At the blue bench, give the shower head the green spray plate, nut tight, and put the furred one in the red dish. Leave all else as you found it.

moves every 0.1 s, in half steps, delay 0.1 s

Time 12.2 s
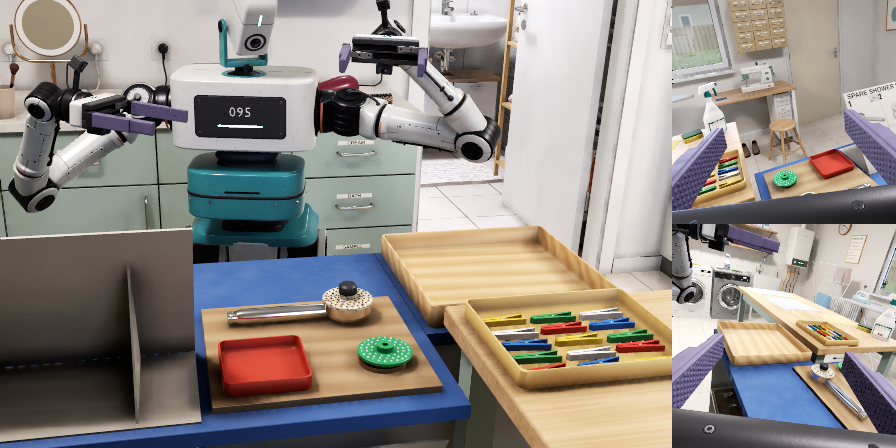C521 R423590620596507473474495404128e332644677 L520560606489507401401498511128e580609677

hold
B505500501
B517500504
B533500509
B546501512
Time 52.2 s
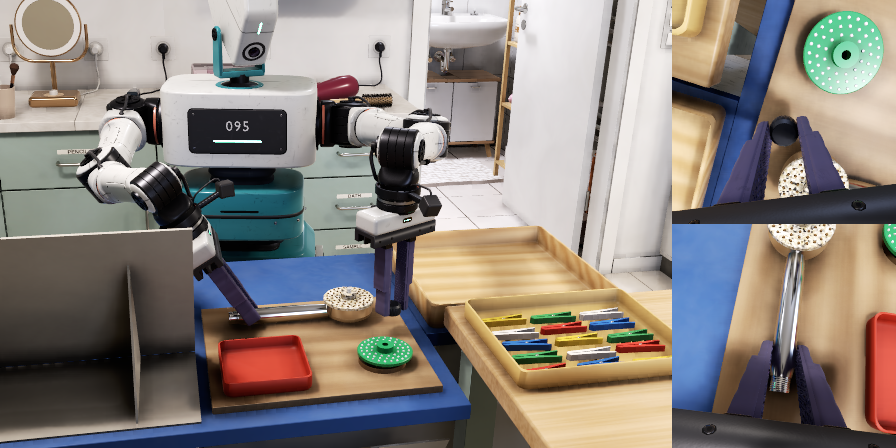C521 R468651542552585511520500402025e397610599 L525647538500600500420500440029e542592610

L500534500500514500500
L497524501500508500513
L498512499
L500504500
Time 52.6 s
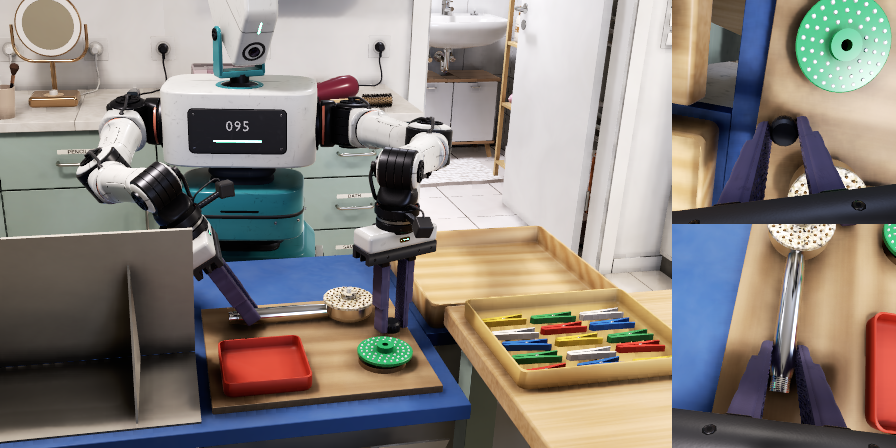C521 R468651542552585511520500402025e397610599 L525653539500600500414500449029e544596610

hold
hold
hold
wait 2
L500486500500506500500
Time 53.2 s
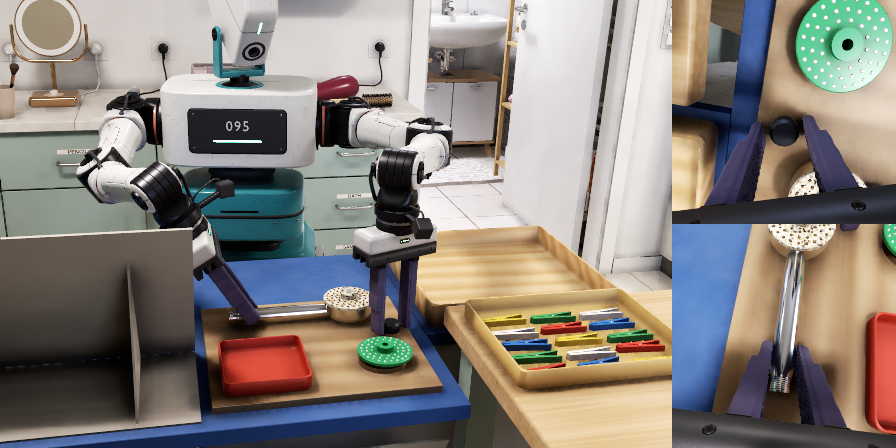C521 R468651542552585511520500402025e397610599 L525654539500600500414500449042e544596610

L500468500500514500500
L498448499500522500500
L498438499498530499500
L492446503494532499500
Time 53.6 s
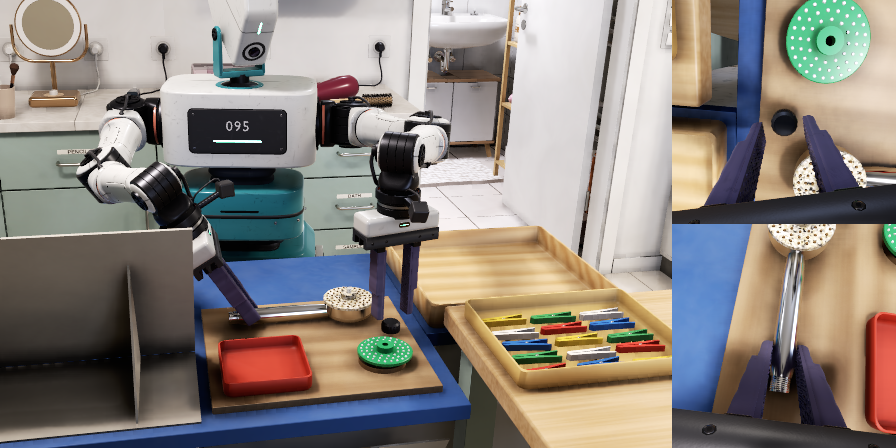C521 R468651542552585511520500402025e397610599 L525645539500600500408500460042e543593610

L487462507487530500500
L481478510480528499500
L477490513478526500500
L475498514475524501500
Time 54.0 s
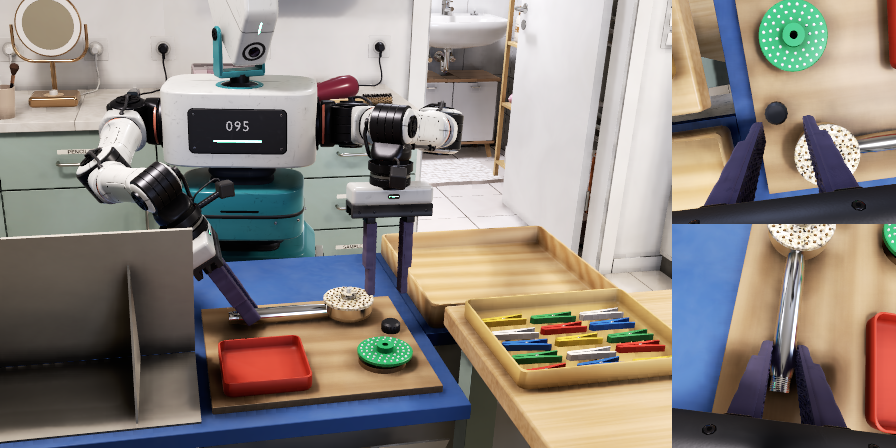C521 R468651542552585511521500402025e397610599 L521638540500599488402498482042e549590614

L475500514475524501500
L472498515475524501500
L472498515475524501500
L472500515475524501500
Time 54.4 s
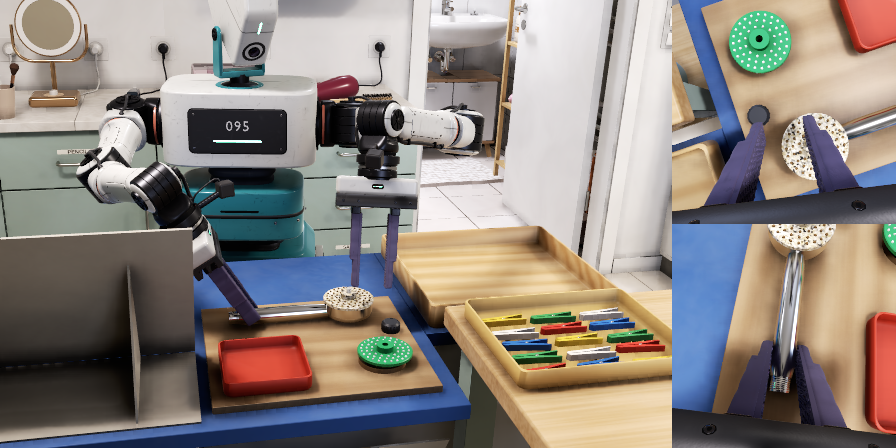C521 R468651542552585511521500402025e397610599 L515637544496595469400496501042e560592622

L472500515477522501500
L472498515478522500500
L475496514478522500500
L480498512484516501500
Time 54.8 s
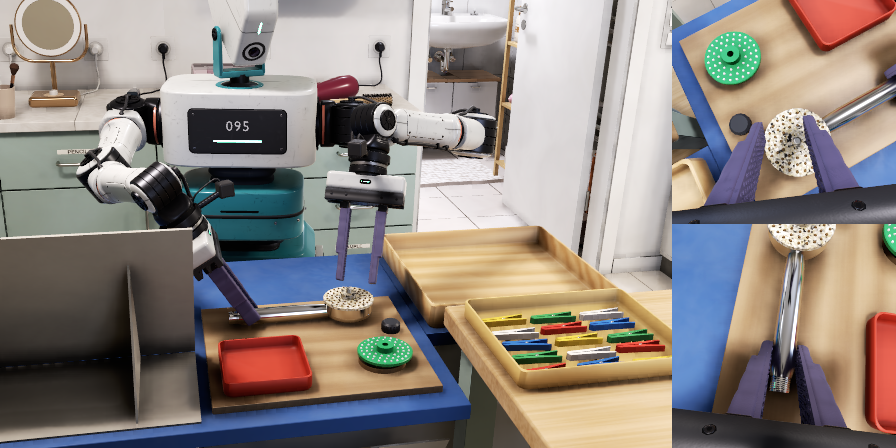C521 R468651542552585511521500402025e397610599 L509637547490588453402499519042e568595629

L486500509490510502500
L494500503496506500500e508494511
hold
L498500499500500500500
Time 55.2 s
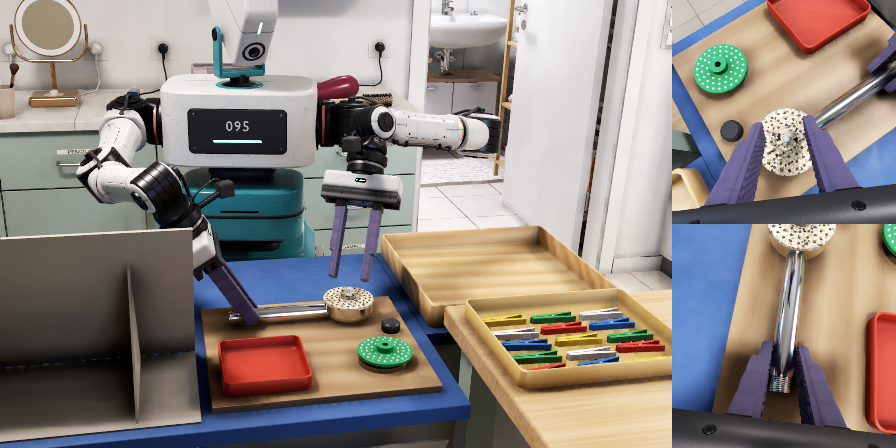C521 R468651542552585511521500402025e397610599 L507636549486584447403500526042e571596633

hold
hold
hold
L501516498
L501532498
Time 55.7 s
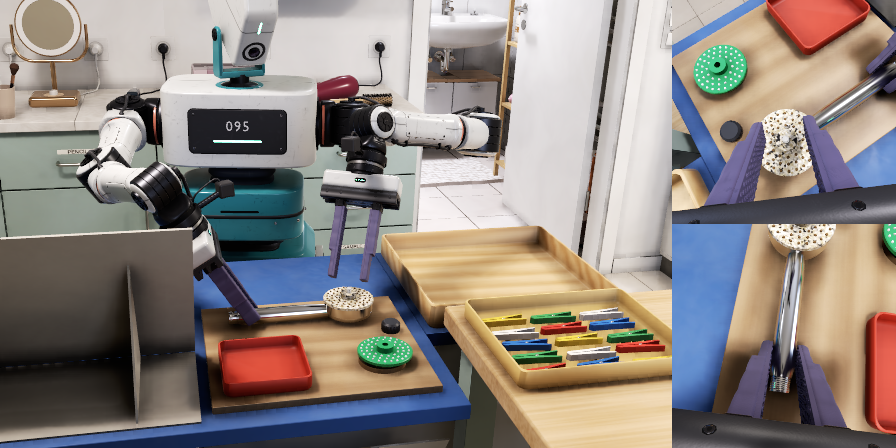C521 R468651542552585511521500402025e397610599 L507637549486584447403500526042e571596633

L500536500
L500528500
L500516500
hold
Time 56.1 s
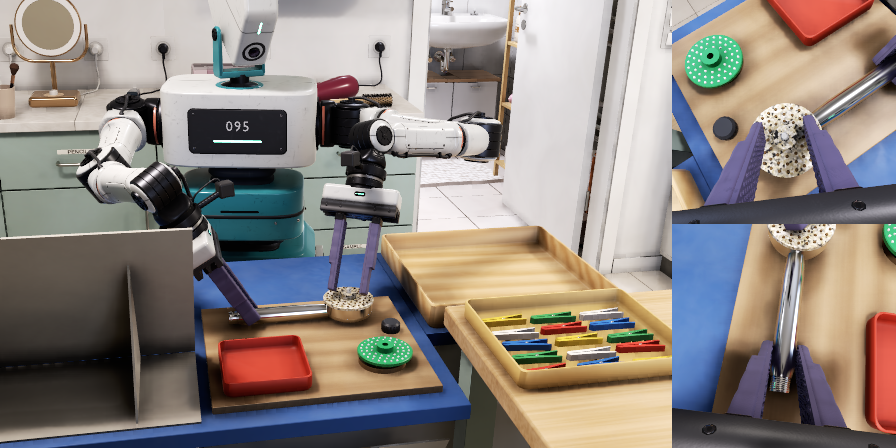C521 R468651542552585511521500402025e397610599 L507643548486584447403500526042e572598633

hold
L500500500500500500460
L500500500500500500460
L500500500500500500460
hold
L501500498500500500468
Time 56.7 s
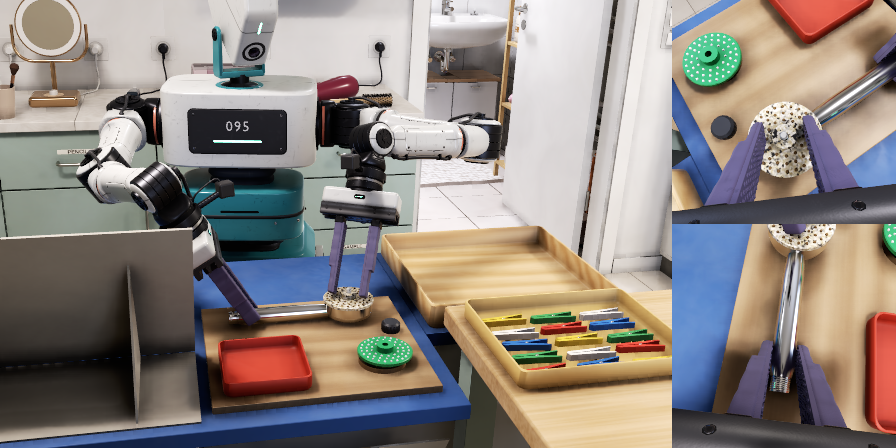C521 R468651542552585511521500402025e397610599 L507644549486584447403500526031e572599633

hold
hold
hold
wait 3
L500482500
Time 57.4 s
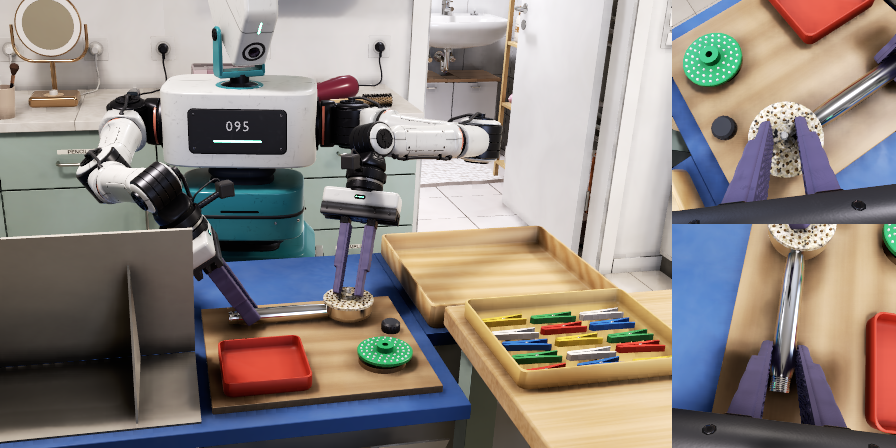C521 R468651542552585511521500402025e397610599 L507644548486584447403500526024e572599633

L498462499
L491450491500502500500
L485452477500504500500
L468470452500508500500
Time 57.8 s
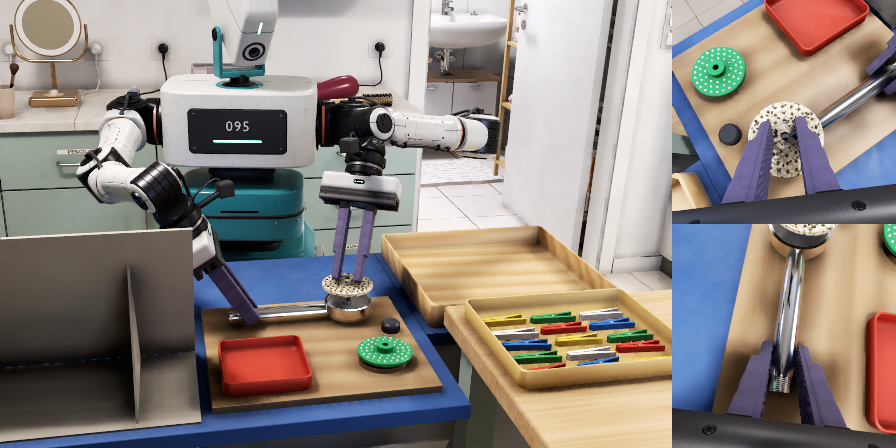C521 R468651542552585511520500402025e397610599 L506635547485584447404500527024e571596632

L451492430500512500500
L443504419500514500500
L444506417498514499500
L444504417497514501500
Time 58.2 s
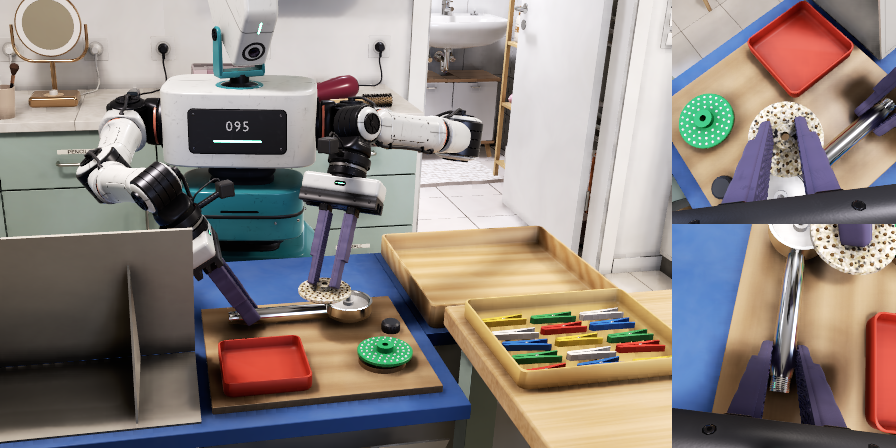C521 R468651542552585511520500402025e397610599 L495633532481585450407500536024e560594621

L444504417497514501500
L445504415497514501500
L444506417497512501500
L449510424498512499500
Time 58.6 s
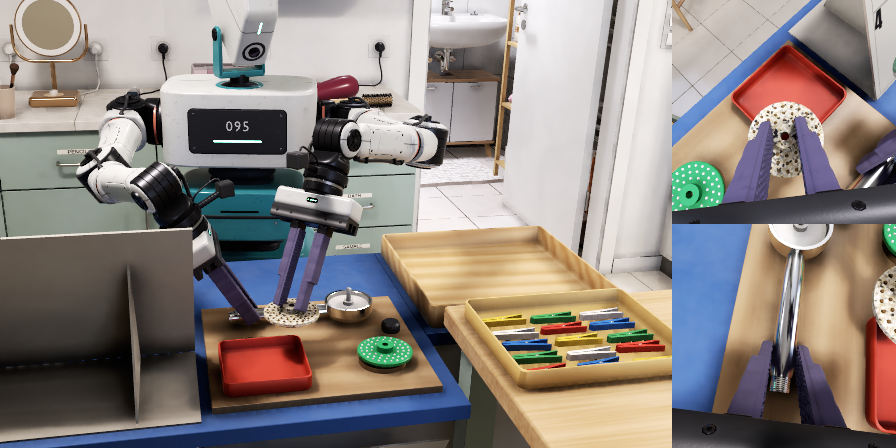C521 R468651542552585511520500402025e396610599 L483634514475584453411499546024e541595609

L455516434498510499500
L473526457496506498500
L490534479
L500524491497500501500
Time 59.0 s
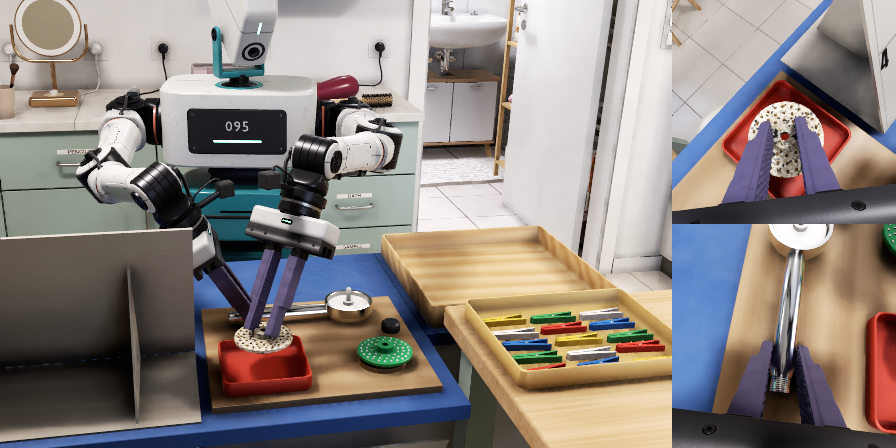C521 R468651542552585511520500402025e397610599 L475639503473584453414500551024e520595603

hold
hold
L500512500
L500524500
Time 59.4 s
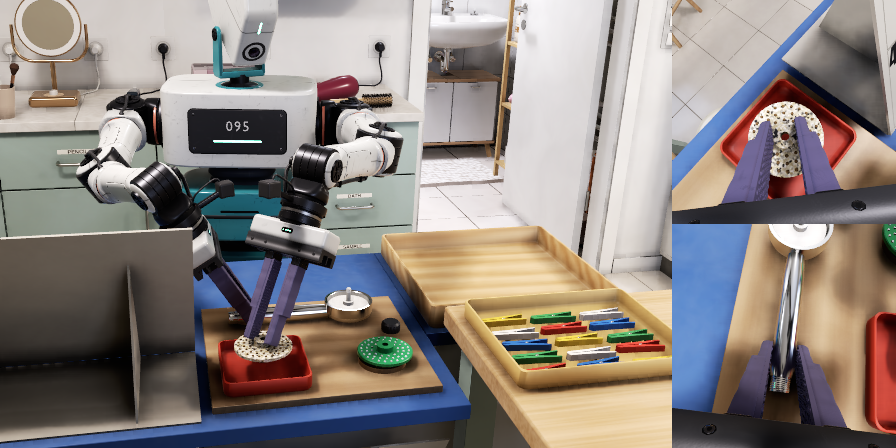C521 R468651542552585511520500402025e397610599 L475641502472584453414500551024e520597603

L500530500
L500530500
L502526501
L502518501500500500518
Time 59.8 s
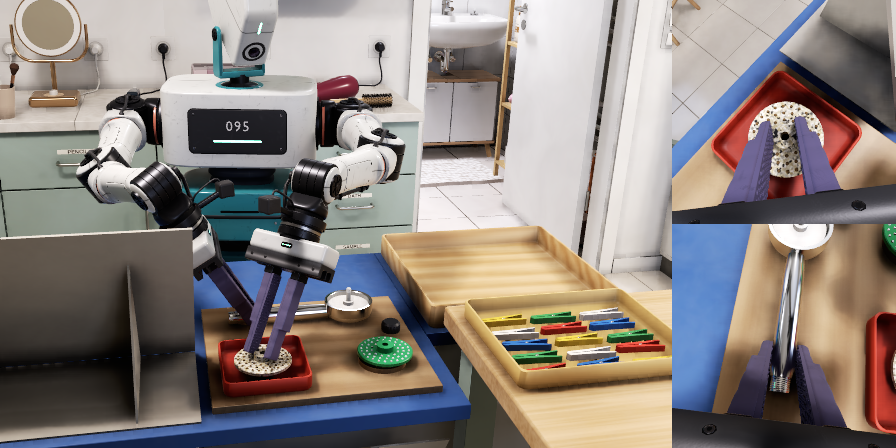C521 R468651542552585511520500402025e397610599 L475647502472584453414500551024e521600603

L501508498
hold
hold
hold
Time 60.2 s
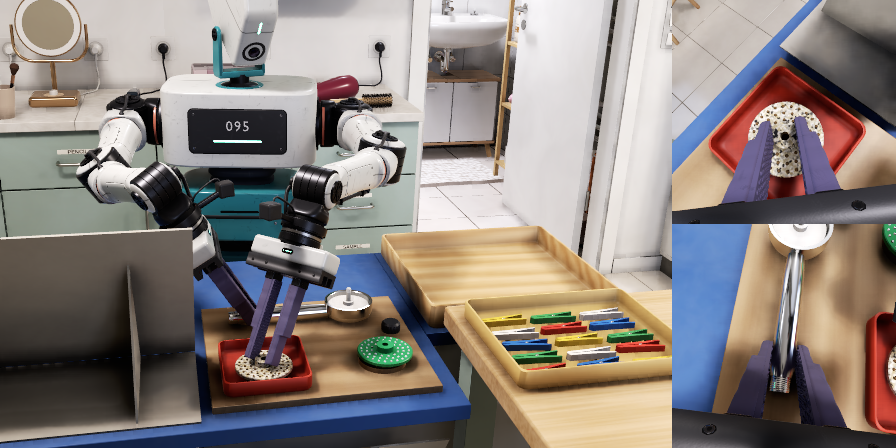C521 R468651542552585511520500402025e397610599 L475649502472584453414500551034e522601603

hold
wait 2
L500482500
L506462501
L532456508502494501500
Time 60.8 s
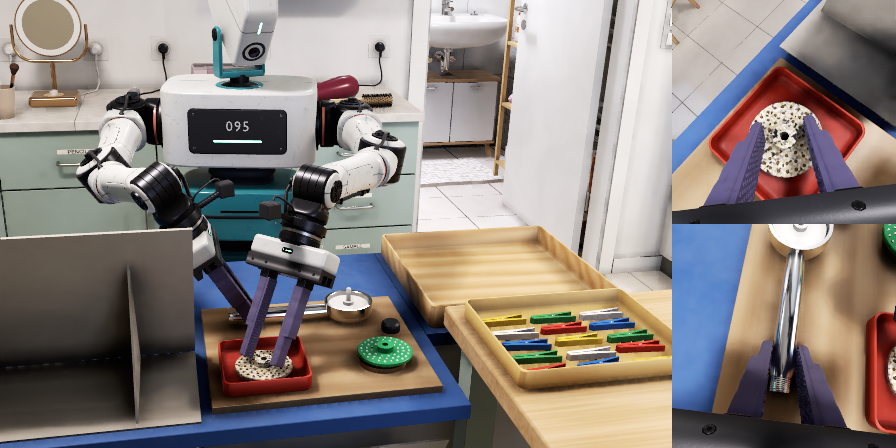C521 R468651542552585511520500402025e397610599 L475647502472584453414500551042e521600603

L562464514503486499500
L587480520501482498500
L597496521500480500500
L603506524502480501500
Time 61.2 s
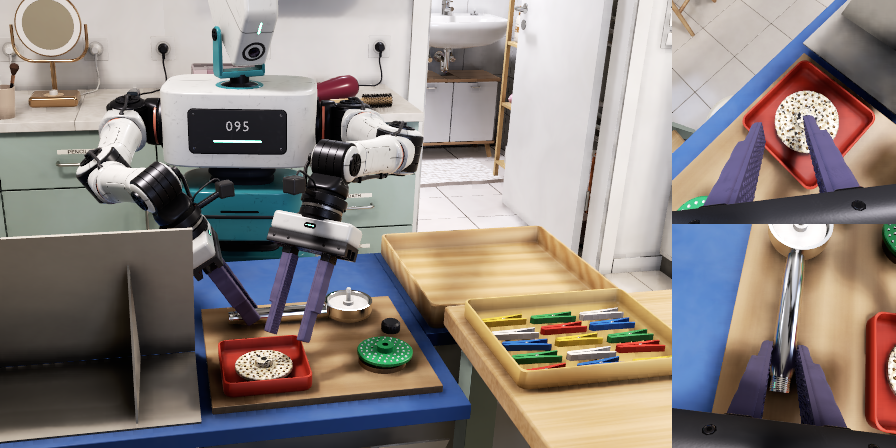C521 R468651542552585511520500402025e397610599 L487639505477584451410501544042e532597606

L603508524503480499500
L598506524503480499500
L590504522502480501500
L570504516500484500500
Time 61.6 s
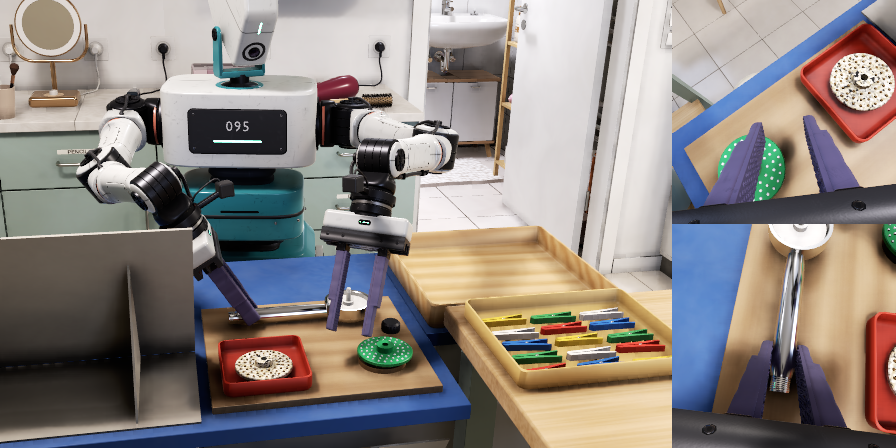C521 R468651542552585511520500402025e397610599 L509640510485584449404500529042e548598613

L546504510501490498500
L522502505
hold
hold
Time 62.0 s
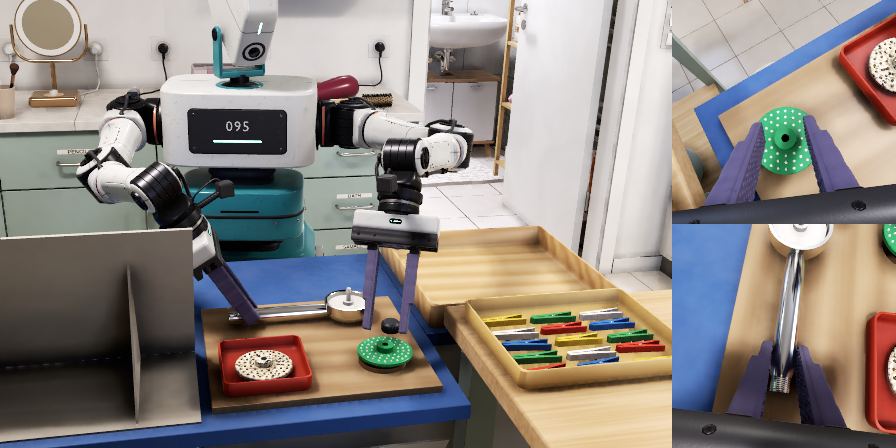C521 R468651542552585511520500402025e397610599 L520641513489585448402500521042e555598617

hold
L499514497
L500528496
L500532496
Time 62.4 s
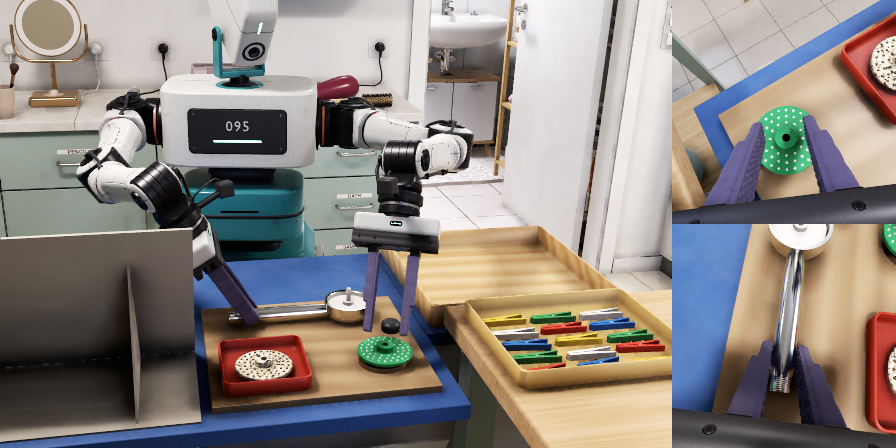C521 R468651542552585511520500402025e397610599 L520643512489585448402500521042e555599617

L501526498
L500516500
hold
hold
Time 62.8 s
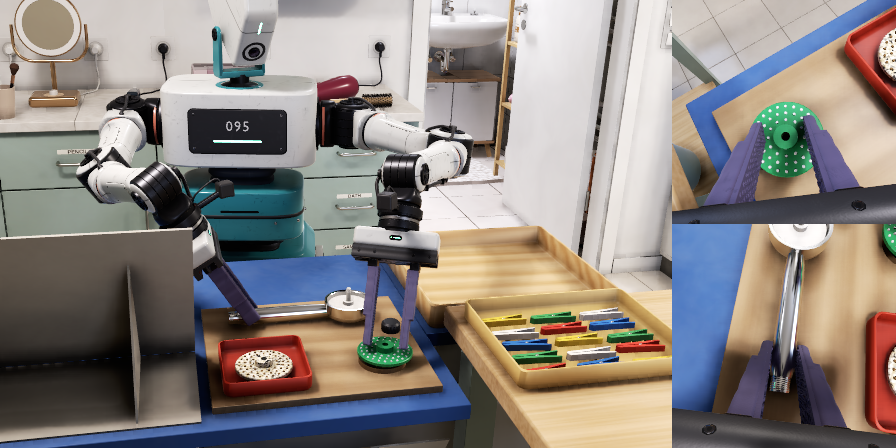C521 R468651542552585511520500402025e397610599 L520647512489585448402500521042e555601617

L500500500500500500460
L500500500500500500460
L500500500500500500460
hold
L500500500500500500470
hold
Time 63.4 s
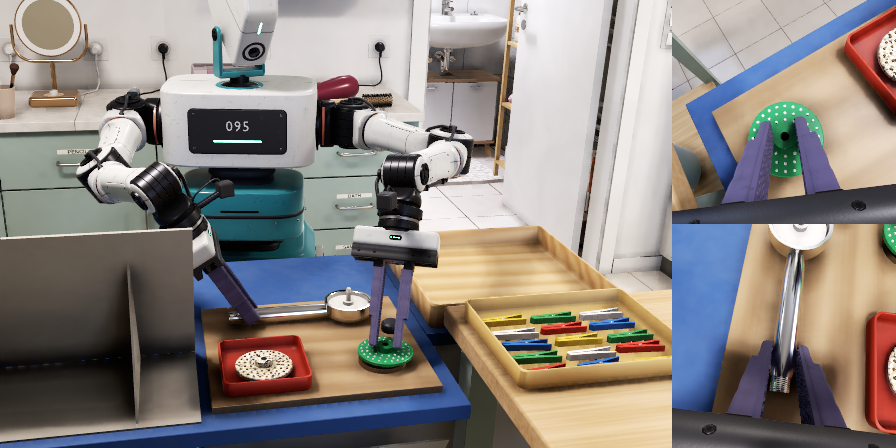C521 R468651542552585511520500402025e397610599 L520647512489585448402501521024e555601617

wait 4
L501480498
L499458502
L494436512e501464503
L489432530500498500500
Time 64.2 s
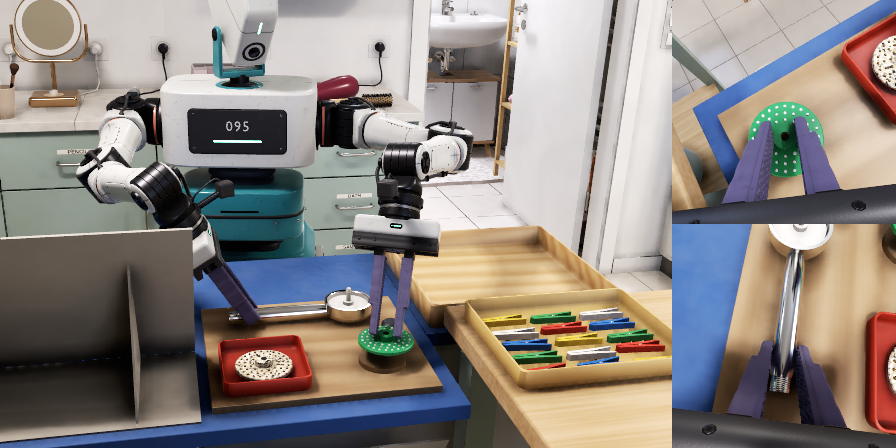C521 R468651542552585511520500402025e397610599 L520641513489585448402500521024e555599617

L480454561
L468484587502496501500
L466498597502496501500
L465502599502496501500
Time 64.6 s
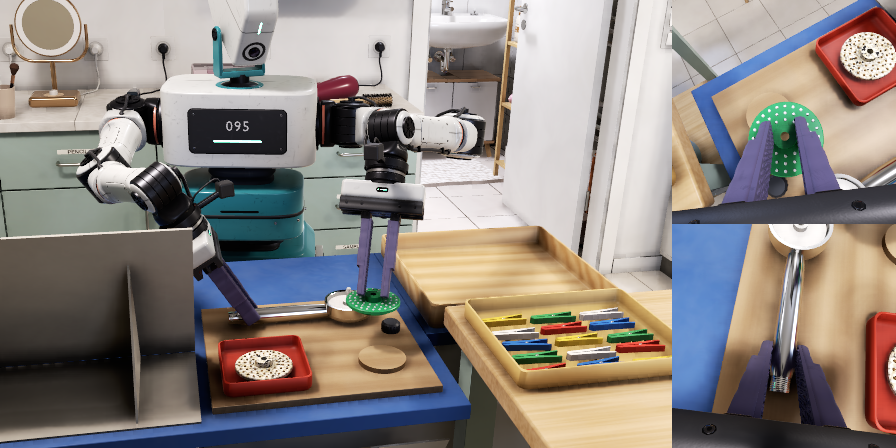C521 R468651542552585511521500402025e397610599 L515633527491584447402501518024e561594622

L466502593502496501500
L469504581502496501500
L478516556
L488524528
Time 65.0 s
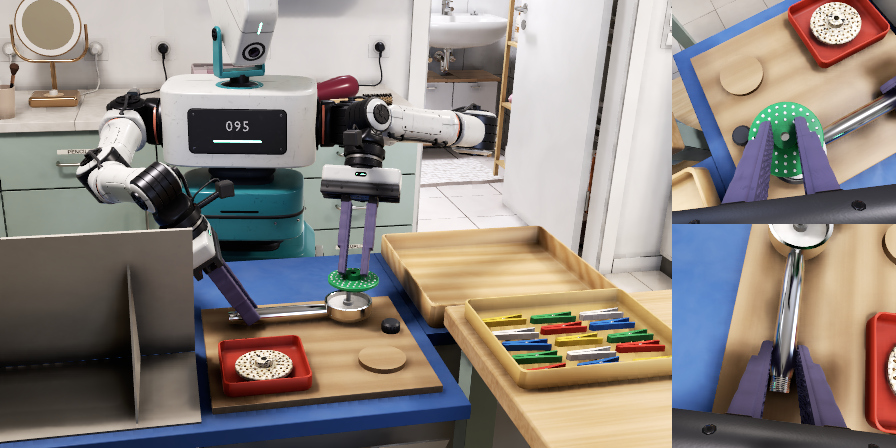C521 R468651542552585511521500402025e397610599 L508633546492584446401500515024e569594630

L497518510
hold
L500502500
hold
hold
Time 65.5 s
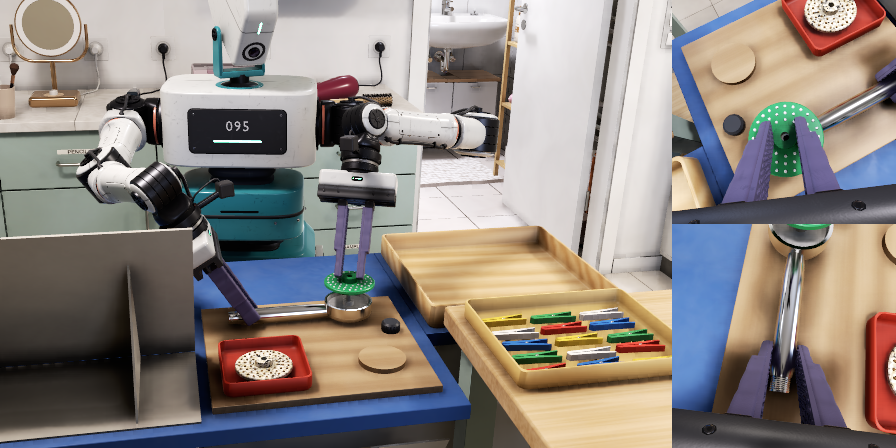C521 R468651542552585511521500402025e397610599 L507636549492584447401500515024e570595631

hold
L498502499
L498508499
L498512499
L500512500
L500512500
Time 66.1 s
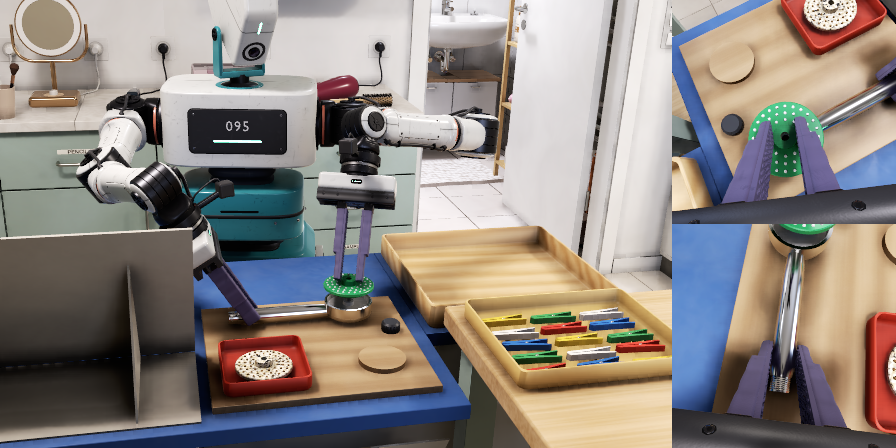C521 R468651542552585511521500402025e397610599 L507638549492584447401500516024e570596631

L500512500
L500510500
L500510500
L500512500
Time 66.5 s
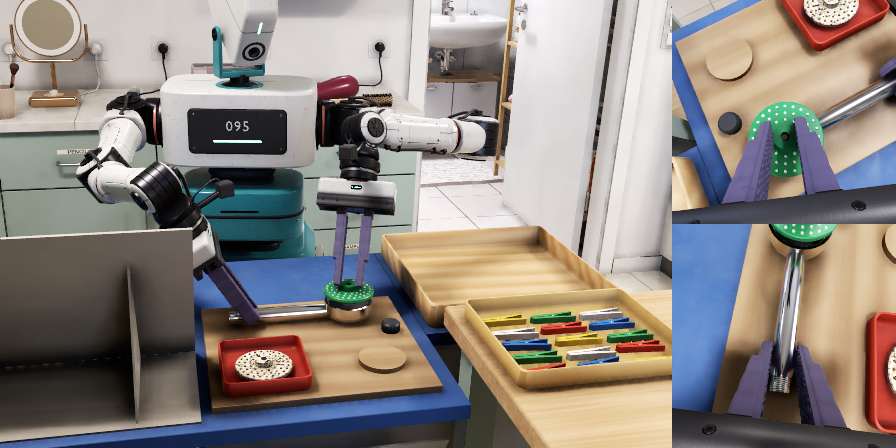C521 R468651542552585511521500402025e397610599 L507640549492584447401500516024e570597631

L500512500
L500512500
L501512498e498496499
L501510498
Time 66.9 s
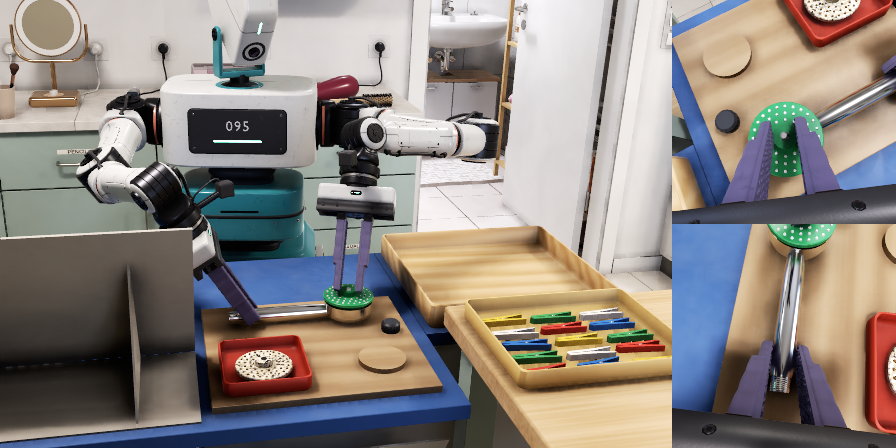C521 R468651542552585511521500402025e397610599 L507643549492584447401500515024e570598631

L500504500
hold
hold
L500504500502500501520
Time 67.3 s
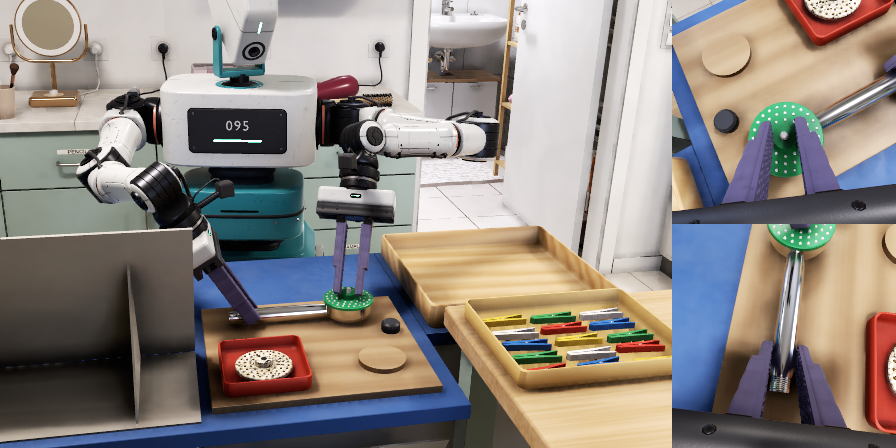C521 R468651542552585511521500402025e397610599 L507644549492584447401500516024e570597631

hold
hold
hold
hold
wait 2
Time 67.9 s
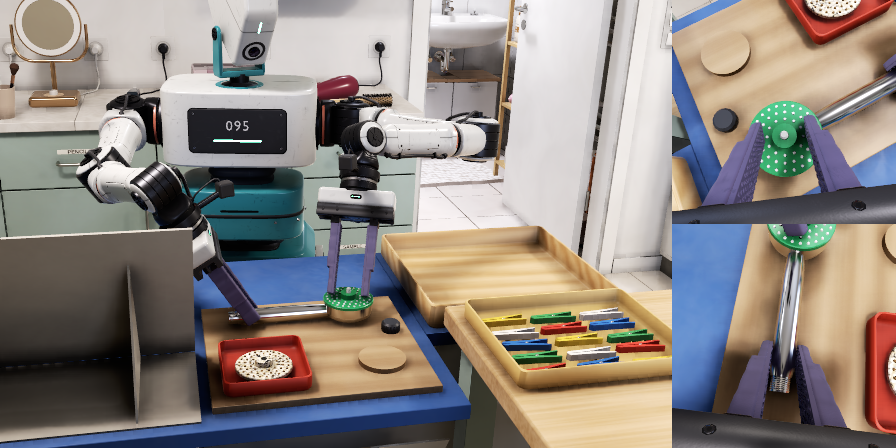C521 R468651542552585511520500402025e396610599 L507644549492585447401500516044e570597631

L500486500
L501470498
L508464493507494499500
L520472488518488500500
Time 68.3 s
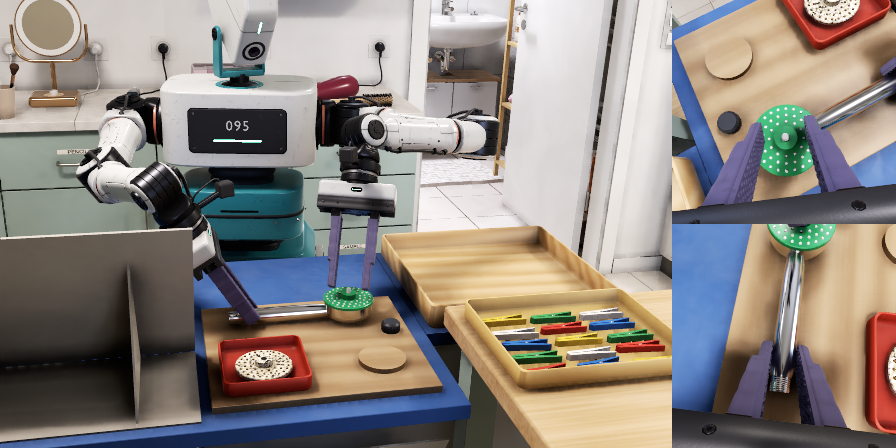C521 R468651542552585511520500402025e396610599 L507640548492585448401500515044e570596631

L526484484525486499500
L532498483527486500500
L532506481530484499500
L532506481530482499500
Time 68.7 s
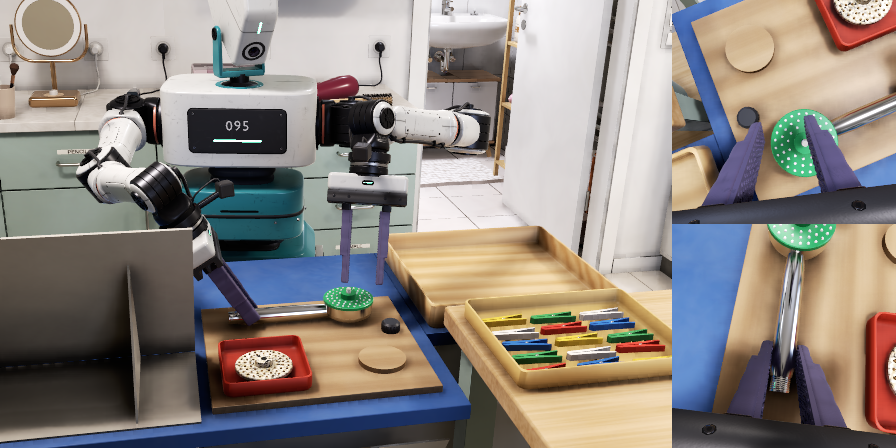C521 R468651542552585511520500402025e396610599 L514637545496593464400498504044e564593625

L532506483530482499500
L533506483530484499500
L532506481527482500500
L530510482525480499500
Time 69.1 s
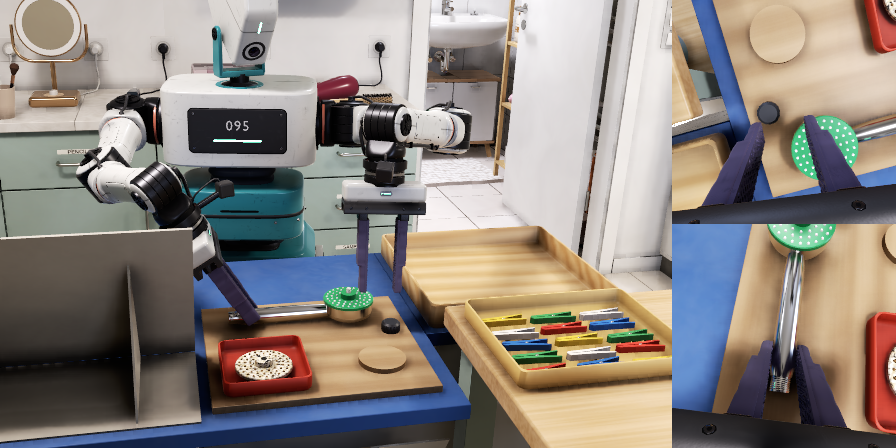C521 R468651542552585511520500402025e396610599 L520638541499599487400498491044e554590617

L523520487521478499500
L515532492512474499500
L509534496505476498500
L504528497501482498500
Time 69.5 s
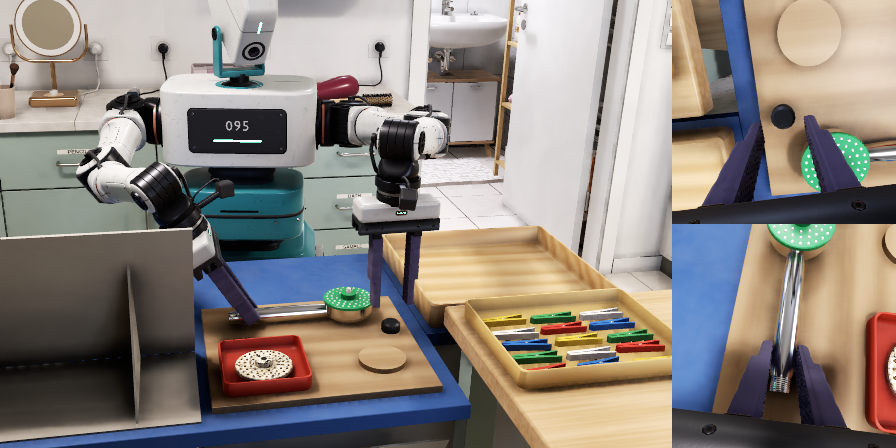C521 R468651542552585511520500402025e396610599 L525643539500600500404500473044e543590611

L501516498500490500500
L501506498
hold
hold
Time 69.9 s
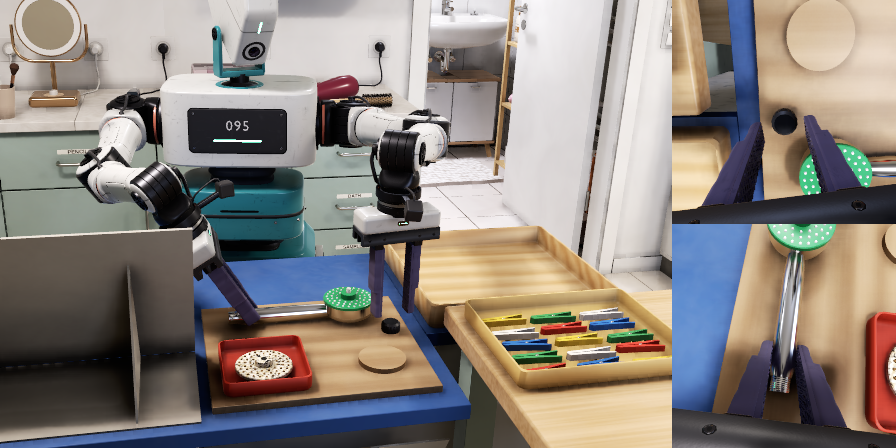C521 R468651542552585511520500402025e396610599 L525646539500600501406500467044e542592610

hold
L500508500500494500500
L500516500500484500500
L502526501500476500500
L500530500500472500500
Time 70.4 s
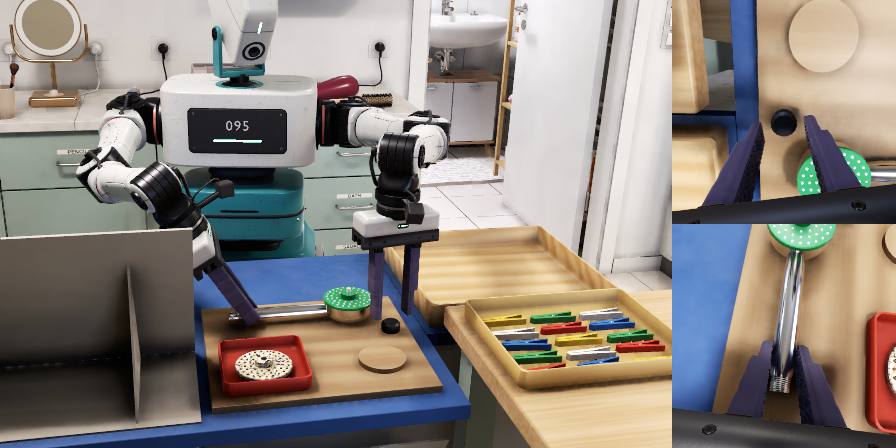C521 R468651542552585511520500402025e396610599 L525648539500600500408500462044e543593610

L500526500500476500500
L500518500500484500500
L500510500500492500500
hold
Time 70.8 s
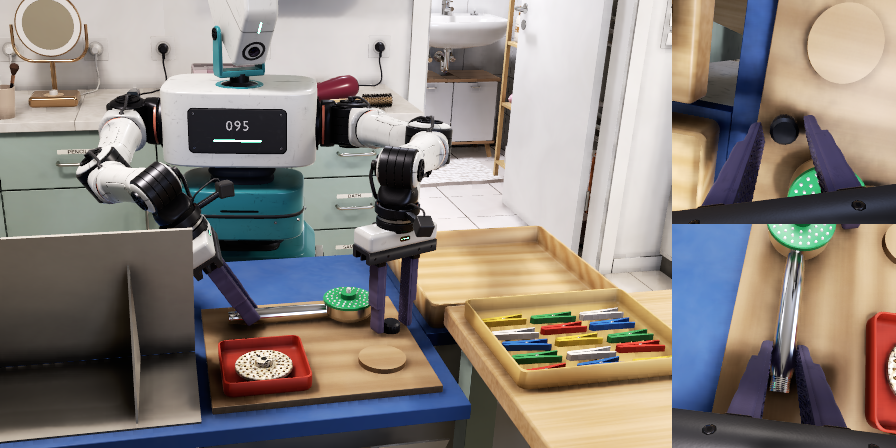C521 R468651542552585511520500402025e396610599 L525653539500600500415500447044e544595610

hold
L500500500500500500460
L500500500500500500460
L501500498500500500460
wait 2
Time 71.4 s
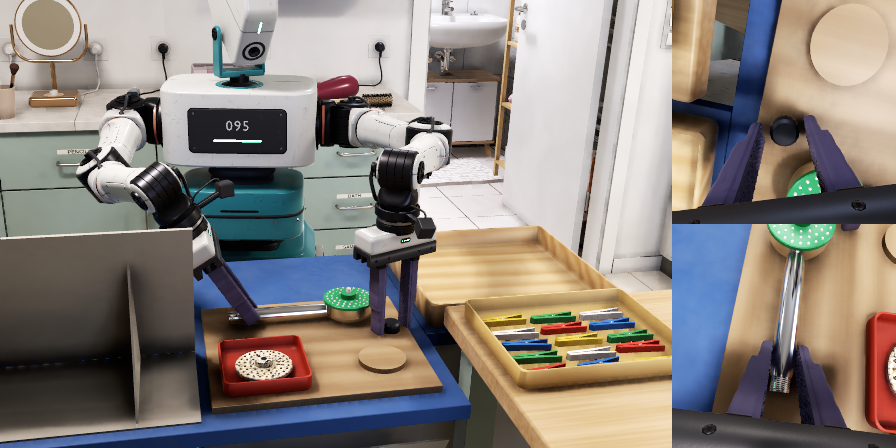C521 R468651542552585511520500402025e396610599 L525654539500600500416500446044e544596610

hold
hold
L500502500500500500460
hold
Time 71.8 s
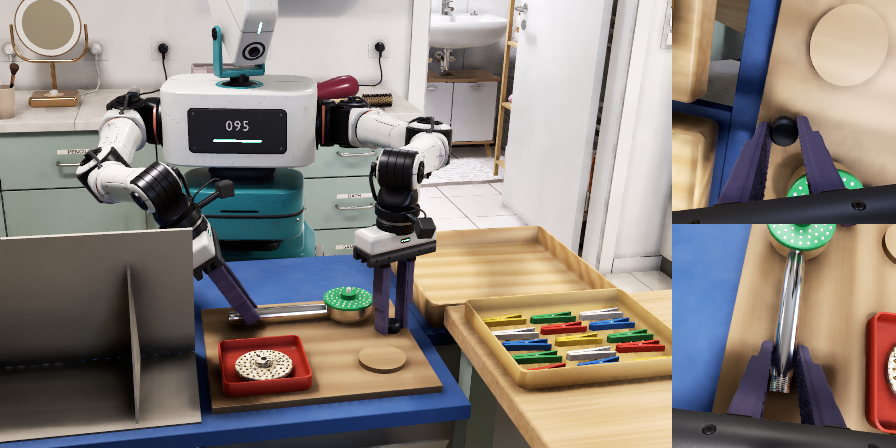C521 R468651542552585511520500402025e396610599 L525654539500600500416500446029e544596610

hold
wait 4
L500490500500494500500
L500478500500486500500
L498462499500478500500
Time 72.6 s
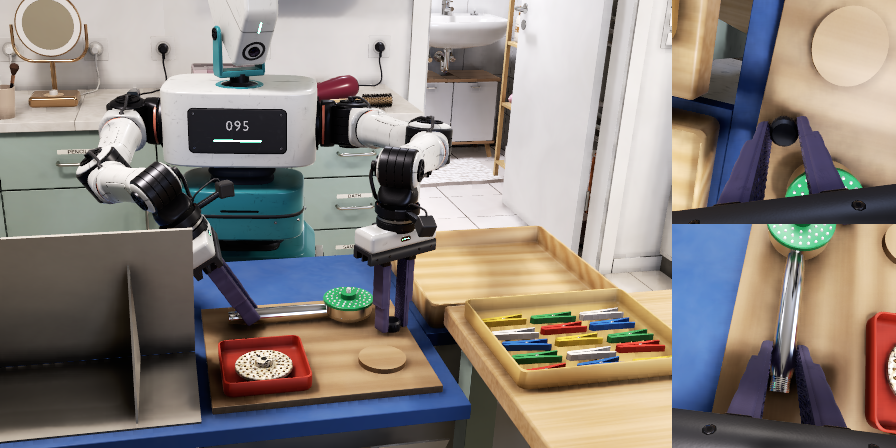C521 R468651542552585511520500402025e396610599 L525652539500600500418500443029e544595610

L498452499500470500500
L498448499500466500500
L496452503500466500500
L486462511500466500500
